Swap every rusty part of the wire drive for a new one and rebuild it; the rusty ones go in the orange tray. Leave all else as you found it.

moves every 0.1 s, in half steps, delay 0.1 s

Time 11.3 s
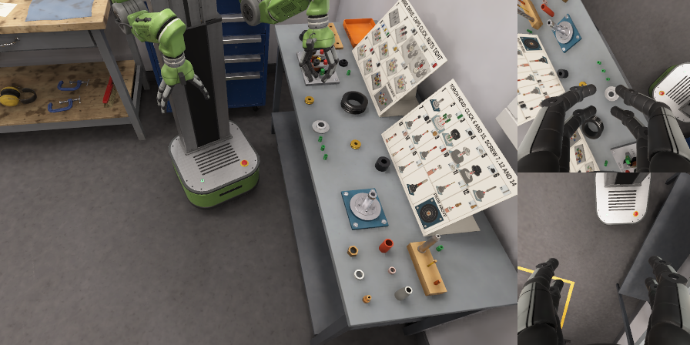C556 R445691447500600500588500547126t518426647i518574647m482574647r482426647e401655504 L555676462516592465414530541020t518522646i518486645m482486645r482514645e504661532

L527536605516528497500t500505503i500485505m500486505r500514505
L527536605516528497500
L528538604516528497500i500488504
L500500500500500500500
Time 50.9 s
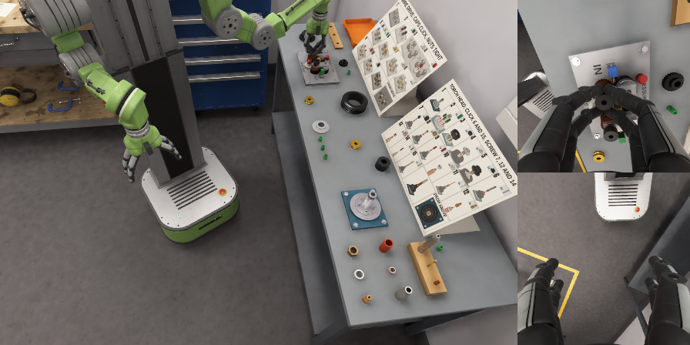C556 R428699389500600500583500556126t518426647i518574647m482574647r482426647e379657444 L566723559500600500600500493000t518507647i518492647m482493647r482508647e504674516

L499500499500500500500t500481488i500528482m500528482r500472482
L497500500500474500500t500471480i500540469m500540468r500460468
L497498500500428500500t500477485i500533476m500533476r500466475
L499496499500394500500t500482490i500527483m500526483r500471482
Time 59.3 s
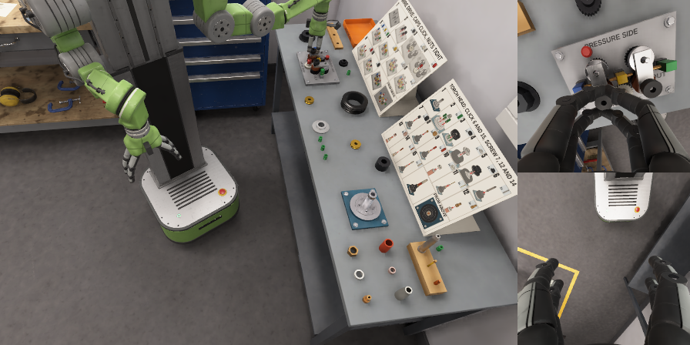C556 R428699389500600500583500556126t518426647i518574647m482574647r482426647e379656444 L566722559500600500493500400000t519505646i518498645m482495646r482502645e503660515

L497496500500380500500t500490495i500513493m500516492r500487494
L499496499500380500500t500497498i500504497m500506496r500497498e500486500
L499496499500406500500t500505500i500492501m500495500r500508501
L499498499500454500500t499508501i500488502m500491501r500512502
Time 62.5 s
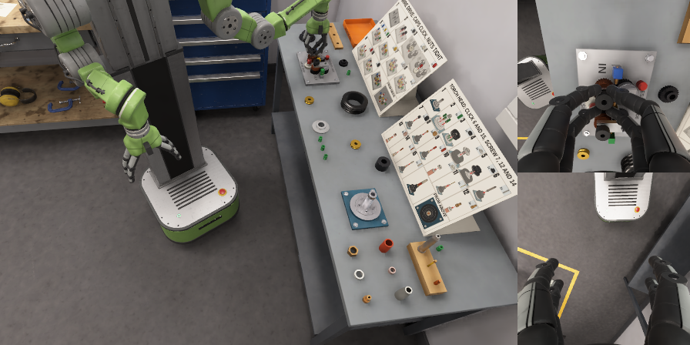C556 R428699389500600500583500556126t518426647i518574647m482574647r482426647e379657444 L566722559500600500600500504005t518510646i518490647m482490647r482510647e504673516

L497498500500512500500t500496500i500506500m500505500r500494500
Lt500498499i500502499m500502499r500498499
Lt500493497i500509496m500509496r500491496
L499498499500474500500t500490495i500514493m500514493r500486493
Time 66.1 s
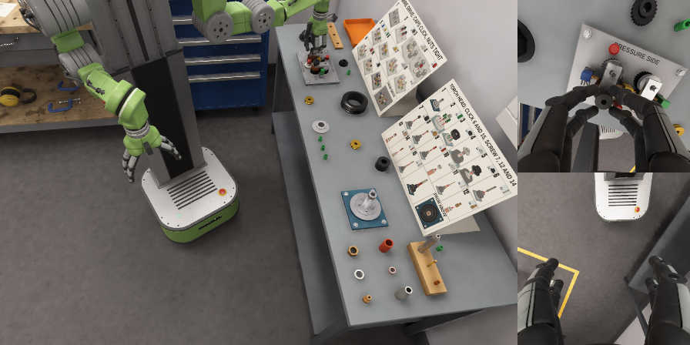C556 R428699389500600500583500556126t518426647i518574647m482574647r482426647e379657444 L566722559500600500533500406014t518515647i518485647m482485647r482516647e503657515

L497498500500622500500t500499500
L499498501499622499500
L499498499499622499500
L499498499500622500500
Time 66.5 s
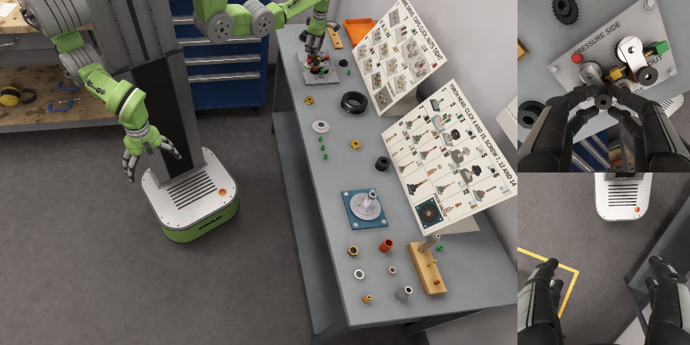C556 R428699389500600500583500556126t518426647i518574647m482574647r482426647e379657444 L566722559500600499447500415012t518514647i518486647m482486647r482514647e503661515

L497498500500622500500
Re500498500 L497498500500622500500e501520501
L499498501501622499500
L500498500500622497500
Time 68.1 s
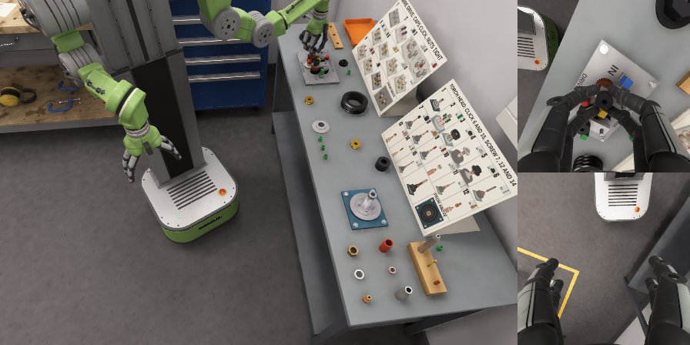C556 R428699389500600500583500556126t518426647i518574647m482574647r482426647e379657444 L566721559500600499584501554008t518511647i518488647m482487647r482512647e504672516

L500498500501548499500t500494500i500505500m500506500r500494500
L499498499500514500500t500499500i500505500m500505500r500494500
Lt500501500i500506500m500501500r500499500
L496500498t500494497i500507496m500508496r500492496
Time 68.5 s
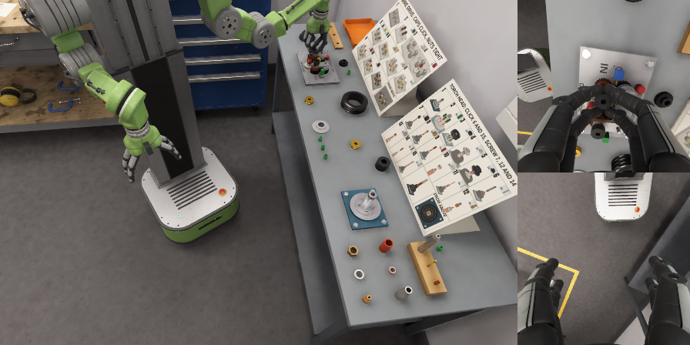C556 R428699389500600500583500556126t518426647i518574647m482574647r482426647e379657444 L566721559500600500597500524000t518508647i518492647m482492648r482508648e504673516

L497500500500472500500t500488494i500513492m500514492r500486492
L499498499500424500500i500512493m500513493e500502500
L499498499500390500500t500490495i500512494m500513494
L497496500500380500500t500490496m500513494r500487494
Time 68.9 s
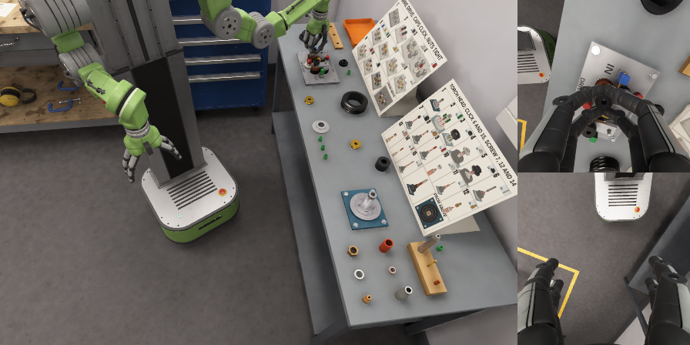C556 R428699389500600500583500556126t518426647i518574647m482574647r482426647e379657444 L566721559500600500583500556000t519506646i518494645m482494646r482506646e504673516

L497496500500378500500t500489495i500514493m500515493r500485493
L497496500500376500500t500487494i500516492m500517492r500483492
L499496499500378500500i500517491m500518491r500483491
L497496500500378500500t499487493
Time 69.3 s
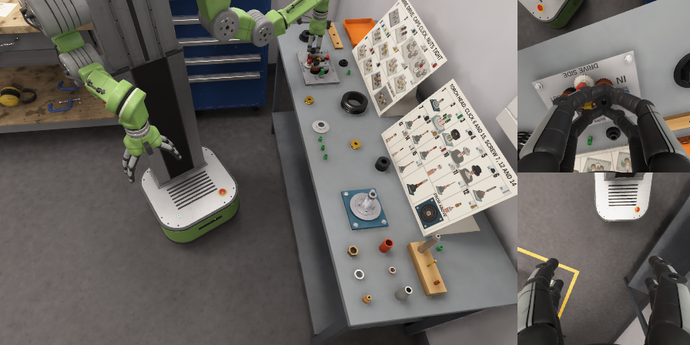C556 R428699389500600500583500556126t518426647i518574647m482574647r482426647e379657444 L566721559500600500508500600000t519505646i518494645m482494646r482505646e504671516

L497496500500378500500
L497496500500376500500e500492500
L499496499500378500500
L499496499500378500500
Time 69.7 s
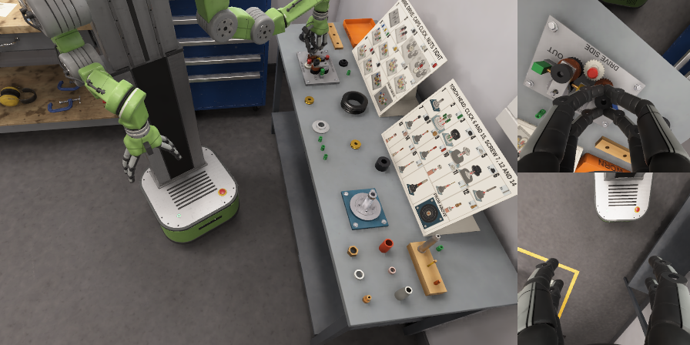C556 R428699389500600500583500556126t518426647i518574647m482574647r482426647e379657444 L566721559500600500427500568000t519505646i518494645m482494646r482505646e503668515

L497496500500378500500
L497496500500376500500
L497496500500378500500
L499496499500378500500
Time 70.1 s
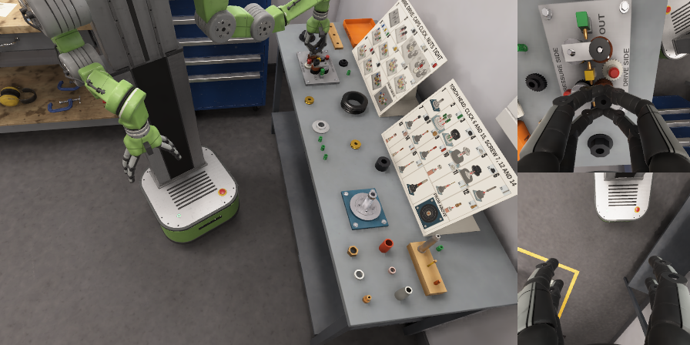C556 R428699389500600500583500556126t518426647i518574647m482574647r482426647e379657444 L566721559500600500401500485000t519505646i518494645m482494646r482505646e503665515

Re500498500 L499496499500378500500e500490500
L497496500500378500500r500483491
L497498500500378500500
L499498499500378500500
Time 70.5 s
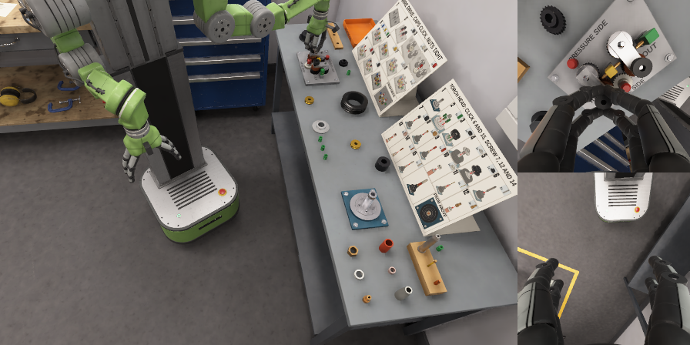C556 R428699389500600500583500556126t518426647i518574647m482574647r482426647e379657444 L566721559500600500449500414000t519505646i518494645m482494646r482505646e503662515

L499498499500378500500
L497498500500378500500
L497498500500378500500e499488499
L497498500500376500500
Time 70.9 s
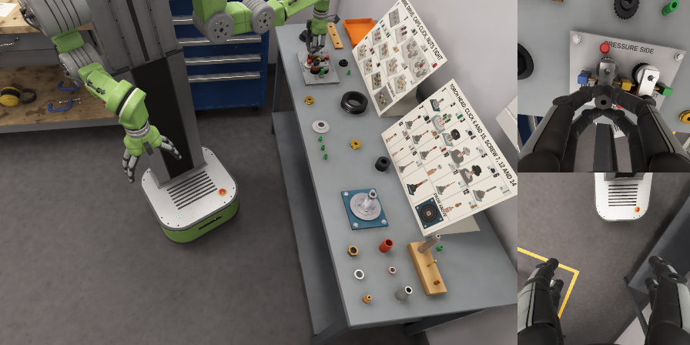C556 R428699389500600500583500556126t518426647i518574647m482574647r482426647e379657444 L566721559500600499536499407000t519505646i518494645m482494646r482505646e503657515

L499496499500404500500
L499490499500452500500
L499486499
L499484499
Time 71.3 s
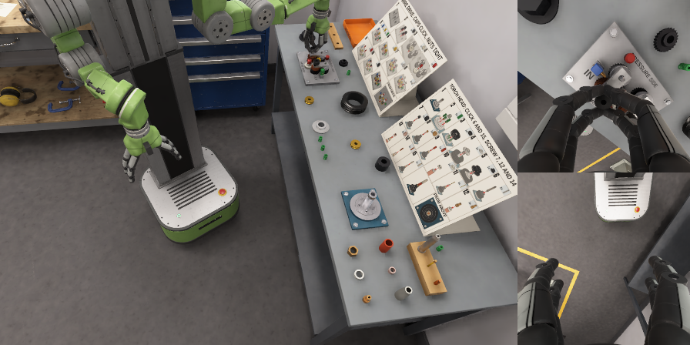C556 R428699389500600500583500556126t518426647i518574647m482574647r482426647e379657444 L566720559500600499580499439000t519505646i518494645m482494646r482505646e503655515

L497488500
hold
hold
hold
L499490499
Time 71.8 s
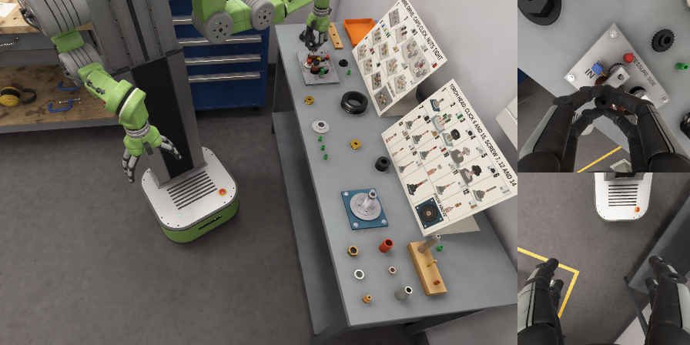C556 R428699389500600500583500556126t518426647i518574647m482574647r482426647e379657444 L566718559500600499579499439000t519505646i518494645m482494646r482505646e503654515

L499482499500502500500
L497470494500506500500
L495462488500518500500
L492466473500544500500
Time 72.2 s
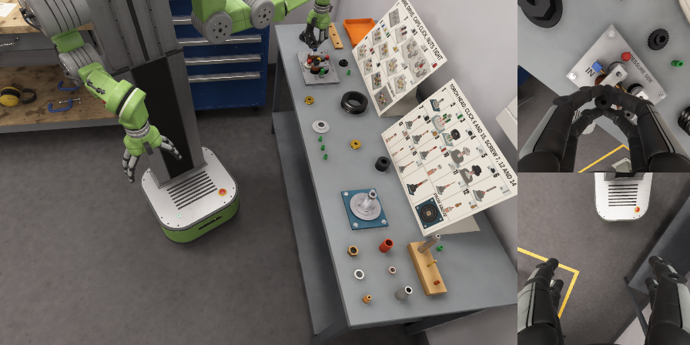C556 R428699389500600500583500556126t518426647i518574647m482574647r482426647e379657444 L566714558500600499577499436000t519505646i518494645m482494646r482505646e503653515

L488478457500570500500e484512476
Re500500500 L487486447500586500500e480520472
L487490444500592500500e479520471
L487494444500594500500
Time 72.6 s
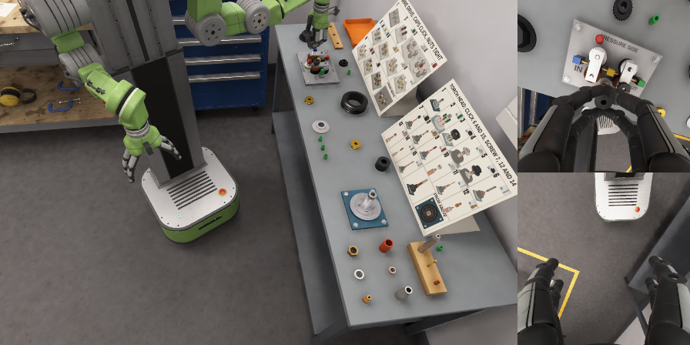C556 R428699389500600500583500556126t518426647i518574647m482574647r482426647e379657444 L564709549500600500535500406000t519505646i518494645m482494646r482505646e499654510

L486498445499592501500
L486502445499592501500
L487506447499592501500
L486510448500592500500
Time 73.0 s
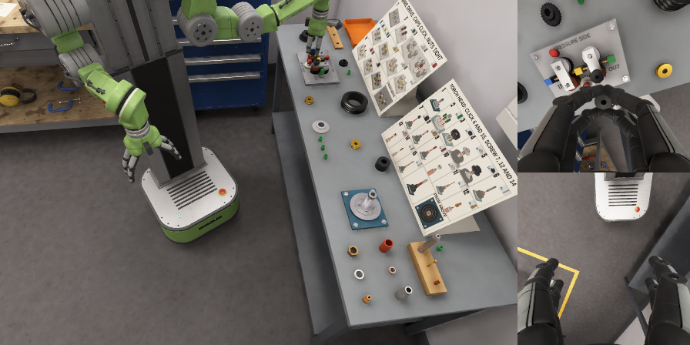C556 R428699389500600500583500556126t518426647i518574647m482574647r482426647e379657444 L561709536500600500460500408000t519505646i518494645m482494646r482505646e493659503

Re500498500 L487514450500592500500e480530480
L487518450499592501500
L488520451499592501500
L488522451499592501500
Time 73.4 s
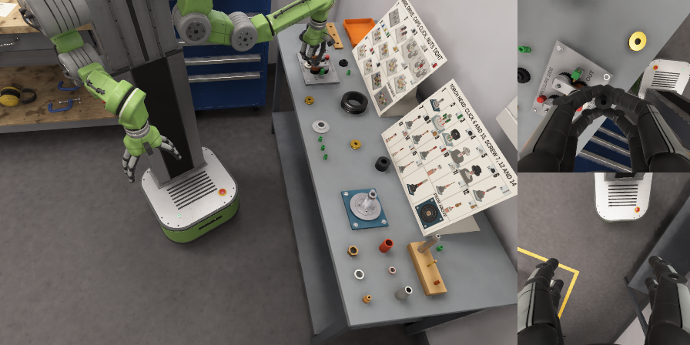C556 R428700389500600500583500556126t518426647i518574647m482574647r482426647e379657444 L559713526500600500412500453000t519505646i518494645m482494646r482505646e489665498

L487526453500592500500
L488536454499590499500
L488546457499584501500
L492556470500558500500
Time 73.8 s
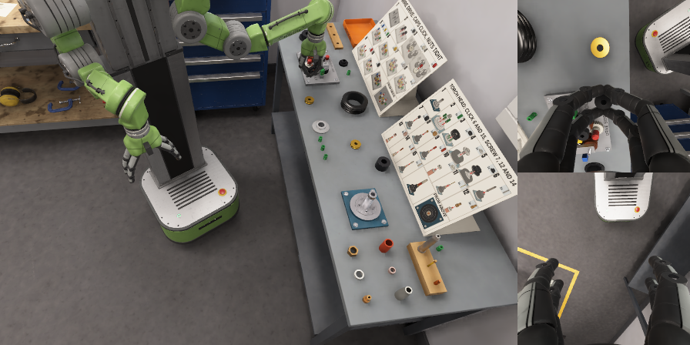C556 R428699389500600500583500556126t518426647i518574647m482574647r482426647e379657444 L557719517500600500400500510000t519505646i518494645m482494646r482505646e485669496

L497562484499530499500
L497556494499512499500
L499546499
L499530501500500500500
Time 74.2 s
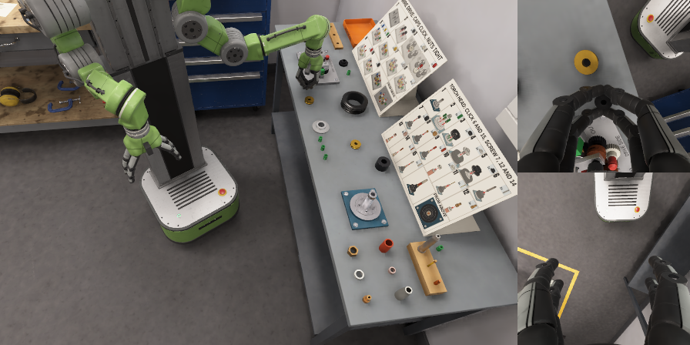C556 R428699389500600500583500556126t518426647i518574647m482574647r482426647e379657444 L557732514500600500405500531000t519505646i518494645m482494646r482505646e483675494

L497518500
L497508500t500493496i500510494m500511494r500490494
L497504500t500504499i500498499m500498499r500503499
L499502501t500512501i500489501m500489501r500512501
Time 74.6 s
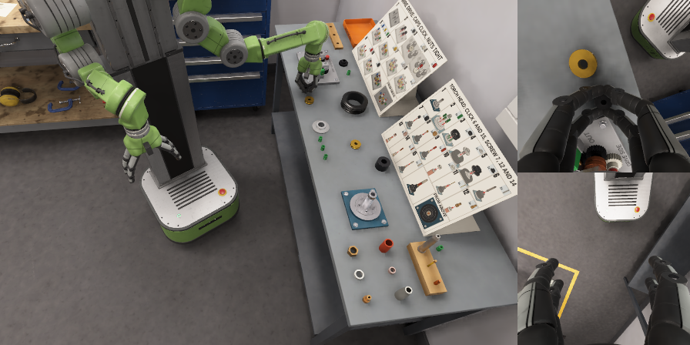C556 R428699389500600500583500556126t518426647i518574647m482574647r482426647e379657444 L557736514500600500405500531000t519505646i518494645m482494646r482506646e482676494

L499502501t500512501i500488502m500488501r500512501
L500502500
L500502500
L499502499
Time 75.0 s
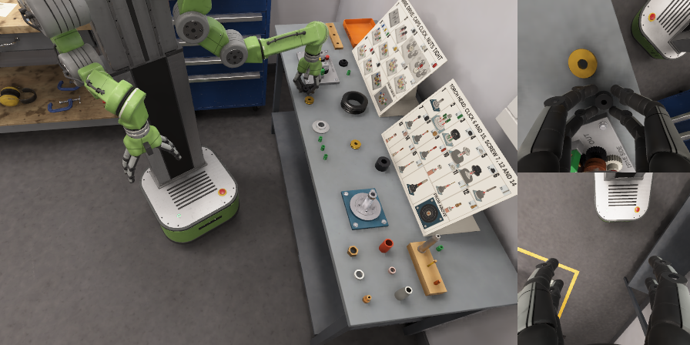C556 R428699389500600500583500556126t518426647i518574647m482574647r482426647e379657444 L557736514500600500405500531019t519518647i518483647m482483646r482517646e482677494

L497502500
hold
hold
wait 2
L500484500
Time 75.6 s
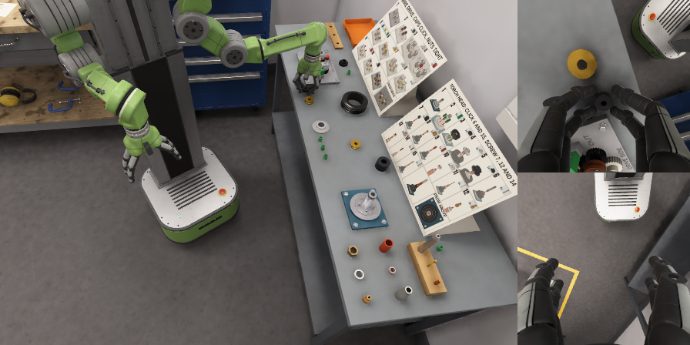C556 R428699389500600500583500556126t518426647i518574647m482574647r482426647e379657444 L557737514500600500405500531020t519518647i518482647m482482646r482518646e482677494

L500466500
L499446501e503490500
L497434503500506500500e507486502
L502434511500534500500e515484505
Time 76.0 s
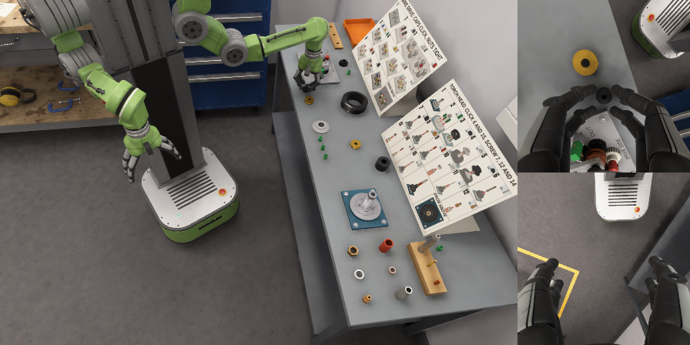C556 R428700389500600500583500556126t518426647i518574647m482574647r482426647e379657444 L557730514500600500405500531020t519518647i518482647m482482646r482518646e482675494

L507444520500564500500e522486510
L511462528500584500500e526494511
L513476529500592500500e528502513
L514486530501594501500
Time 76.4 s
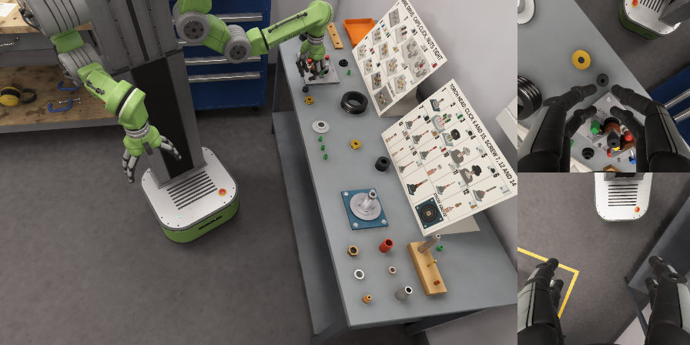C556 R428700389500600500583500556126t518426647i518574647m482574647r482426647e379657444 L558719517501600500424501566020t519518647i518482647m482482646r482518646e486673496

L512488532501596501500
L511488530500596500500
L511488530500596500500
L510488529500596500500
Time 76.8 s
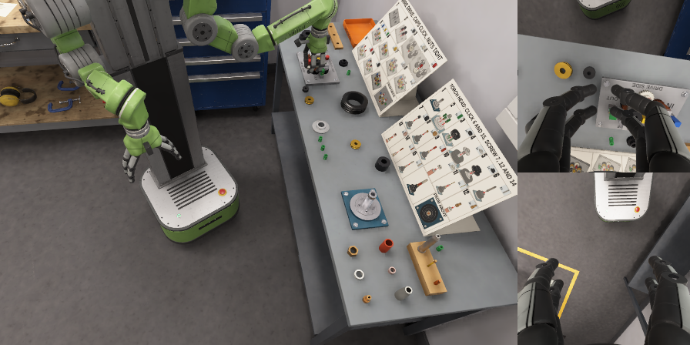C556 R428699389500600500583500556126t518426647i518574647m482574647r482426647e379657444 L561716524500600500485500599020t519518647i518482647m482482646r482518646e491674499

L511488530501596499500
L511488530501596499500e518494514
L511488530501596499500e518488514
L510490529500596500500e518488514
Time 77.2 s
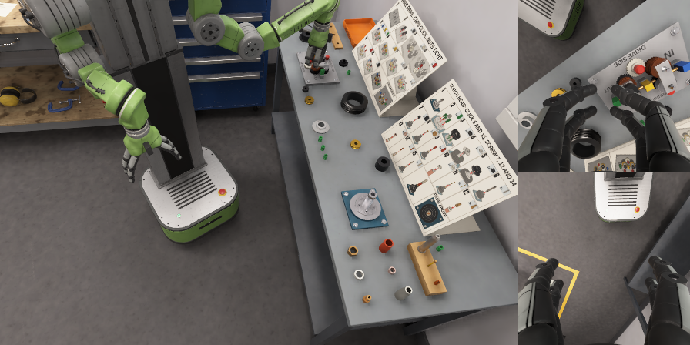C556 R428699389500600500583500556126t518426647i518574647m482574647r482426647e379657444 L564714531500600500553500585020t519518647i518482647m482482646r482518646e496674502

L510490529500596500500e518490514
L511488530501594499500
L511492528501590499500
L510496523501580499500
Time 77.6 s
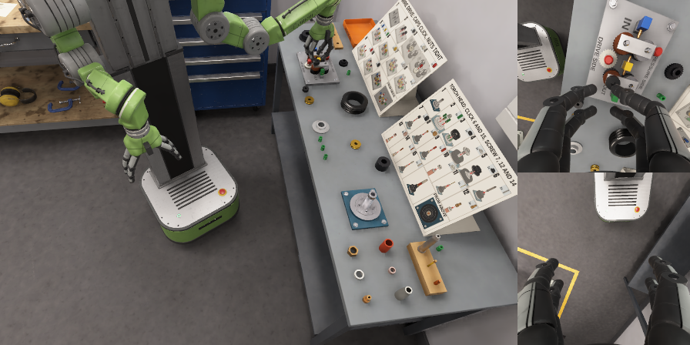C556 R428699389500600500583500556126t518426647i518574647m482574647r482426647e379657444 L566712537500600500595501531020t519518647i518482647m482482646r482518646e500672506

L506502519499564499500
L502510511499538499500
L498516504501514499500
L497512500
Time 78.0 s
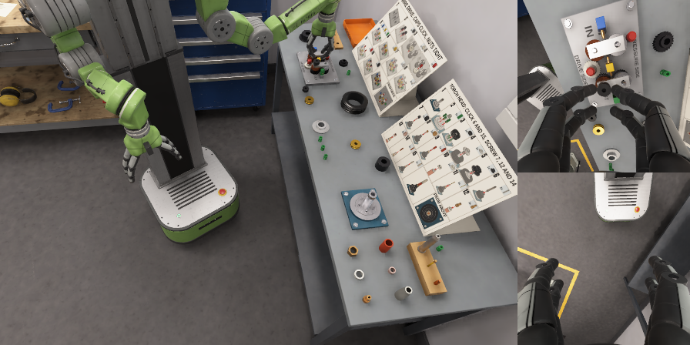C556 R428699389500600500583500556126t518426647i518574647m482574647r482426647e379657444 L568713541500600499599500485020t519518647i518482647m482482646r482518646e503673508

hold
L499498499500500500500
hold
hold
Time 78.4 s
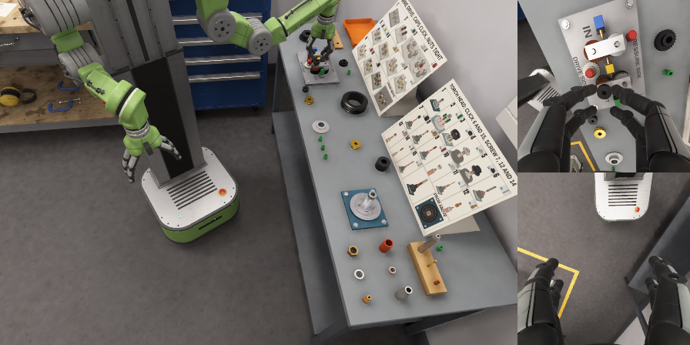C556 R428699389500600500583500556126t518426647i518574647m482574647r482426647e379657444 L568715541500600500599500484020t519518647i518482647m482482646r482518646e502674508

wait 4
L497498500
hold
hold
L499500501500506500500
L499504501500512500500
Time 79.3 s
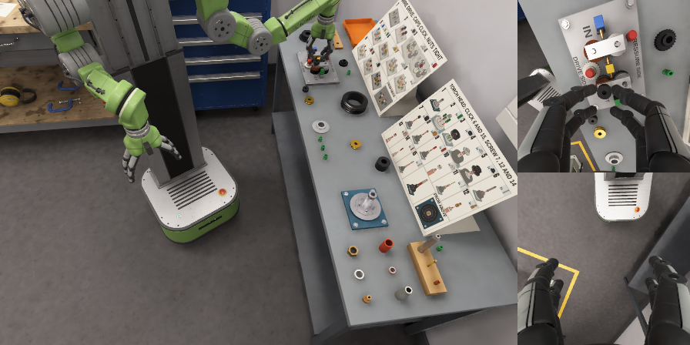C556 R428699389500600500583500556126t518426647i518574647m482574647r482426647e379657444 L568715541500600500599500484020t519518647i518482647m482482646r482518646e502674508

L497510500500516500500
L497516500500518497500
L497524500500512497500
L497528500500504500500
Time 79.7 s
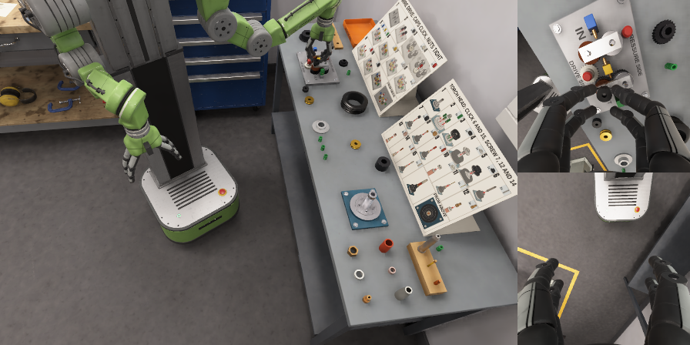C556 R428699389500600500583500556126t518426647i518574647m482574647r482426647e379657444 L568718541501600500596499472020t519518647i518482647m482482646r482518646e502676508

L497524500
L500516500
L500508500
hold
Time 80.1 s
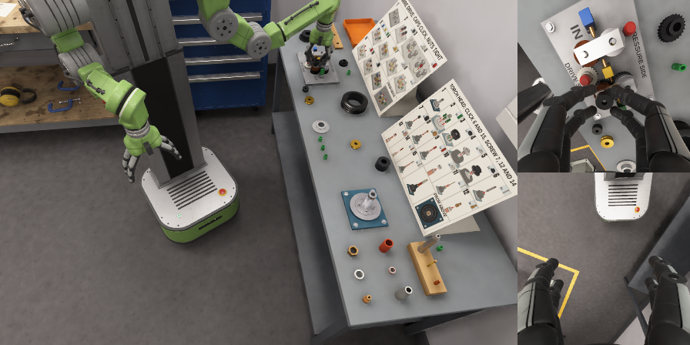C556 R428699389500600500583500556126t518426647i518574647m482574647r482426647e379657444 L569723542500600500596500472020t519518647i518482647m482482646r482518646e502677508

L496498498
Lt500497500i500503500m500502500r500498500
Lt500495500i500505500m500505500r500496500
Li500505500r500496500
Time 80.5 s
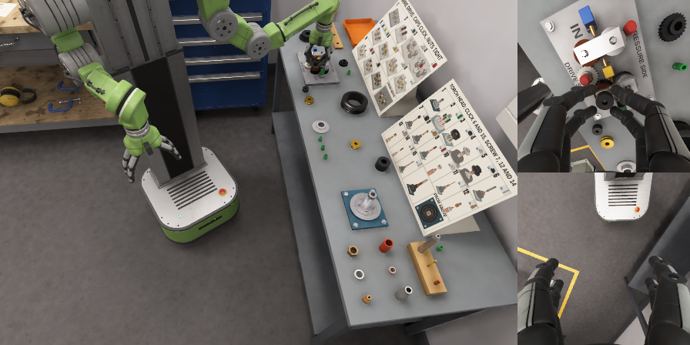C556 R428699389500600500583500556126t518426647i518574647m482574647r482426647e379657444 L568723541500600500596500472017t519516647i518483647m482483646r482517646e501678507

Lt500495500i500506500m500505500r500496500
Lt500495500i500506500m500505500r500496500
Lt500495500i500506500m500505500r500496500
Lt500495500i500506500m500505500r500495500
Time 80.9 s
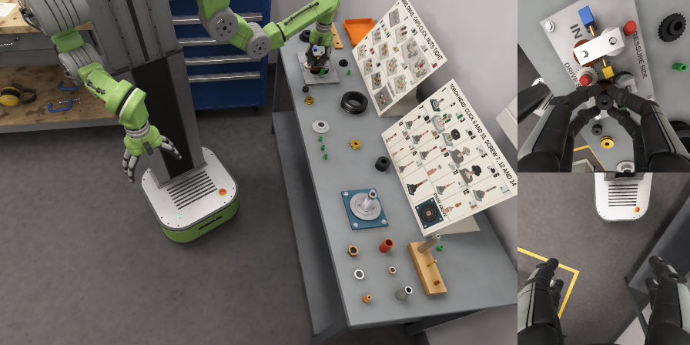C556 R428699389500600500583500556126t518426647i518574647m482574647r482426647e379657444 L568723541500600500596500472005t519510647i518490647m482489647r482513646e501678507

Lt499500500i500505500m500505500r500495500
Li500501499m500505500r500495500
Lt500492497i500511495m500509496r500491496
Lt500478489i500529483m500526484r500473484
Lt500472483i500537474m500535475r500465475
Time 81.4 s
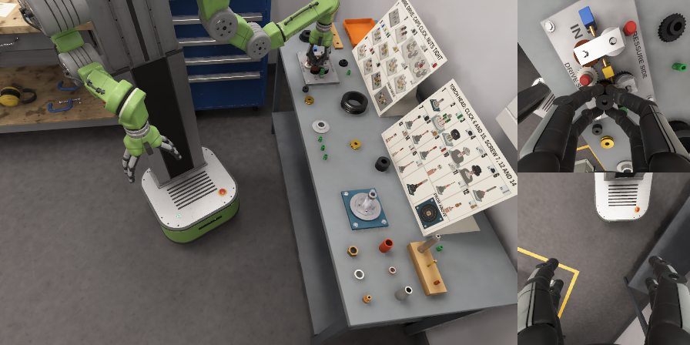C556 R428699389500600500583500556126t518426647i518574647m482574647r482426647e379657444 L568723541500600500596500472000t518509647i518493647m482494647r482509647e501678507

L500498500r500467477
Lm500532477r500468478
Lt500476486
Lt500473483i500539471m500536473r500465475
Lt499475484i500537473m500534475r500467477
L499496499500492500500t499471479i500542465m500539468r500461469
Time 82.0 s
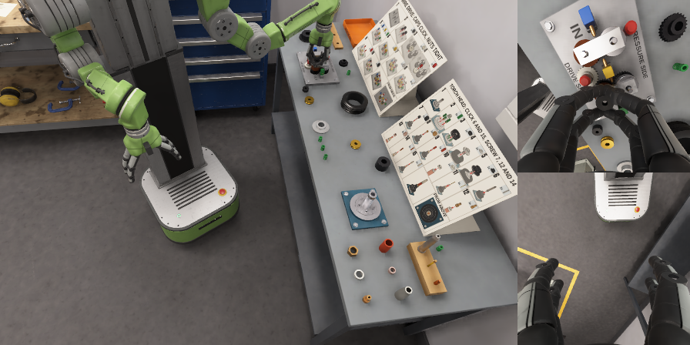C556 R428699389500600500583500556126t518426647i518574647m482574647r482426647e379657444 L568723541500600500596500472000t519504645i518495646m482496645r482505645e501678507

L499496499500452500500t499468476i500545460m500542463r500458465
L500496500500408500500
L497496500500386500500t500471480i500542466m500539469r500462470
L497496500501380499500t500469477i500545461m500542464r500459466
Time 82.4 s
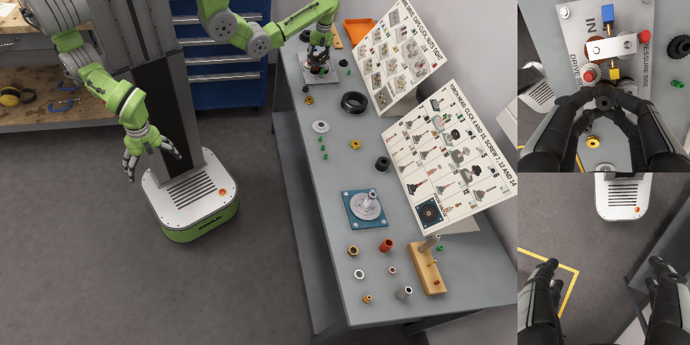C556 R428699389500600500583500556126t518426647i518574647m482574647r482426647e379657444 L568723541500600500600500505000t519504645i518495646m482496645r482505644e501677507

L499496501500380500500
L499496501500380500500r500459465
L499496501500380500500
L499498501500380500500
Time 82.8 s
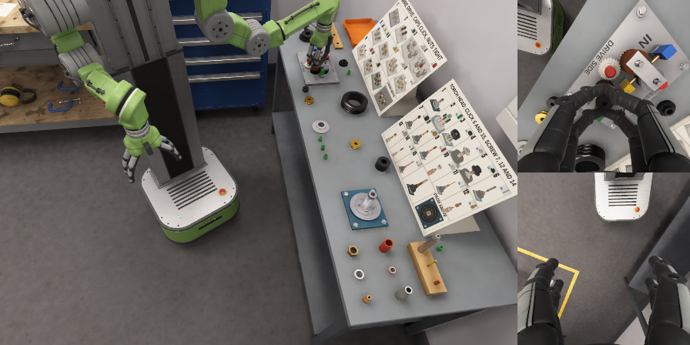C556 R428700389500600500583500556126t518426647i518574647m482574647r482426647e379657444 L568723541500600500560500580000t519504645i518495646m482496645r482505644e501674507

L497496503500382500500e499492501
L497496503500380500500
L497498503500380500500
L496496501500380500500
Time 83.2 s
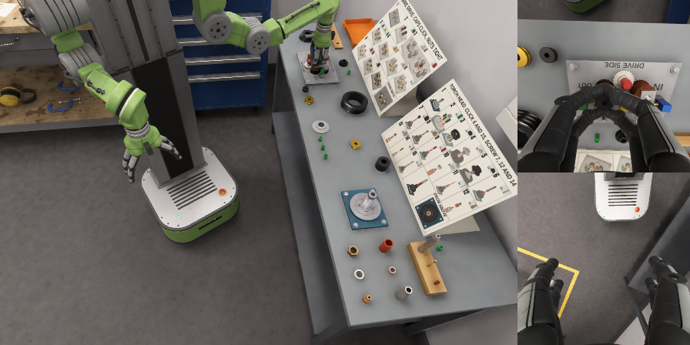C556 R428700389500600500583500556126t518426647i518574647m482574647r482426647e379657444 L569723541500600500466500594000t519504645i518495646m482496645r482505644e500671507

L494496503500380500500
L494498503500382500500
L494498503500382500500
L494498500500380500500e497490500
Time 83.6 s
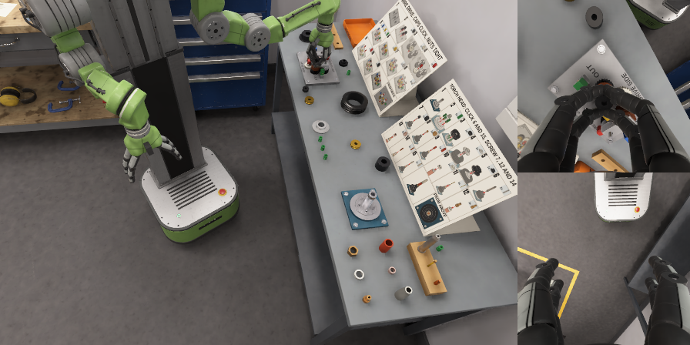C556 R428699389500600500583500556126t518426647i518574647m482574647r482426647e379657444 L569723541500600500410500544000t519504645i518495646m482496645r482505644e500668507

L494498500500380500500
L494498500500380500500
L494498500500380500500
L494498500500380500500
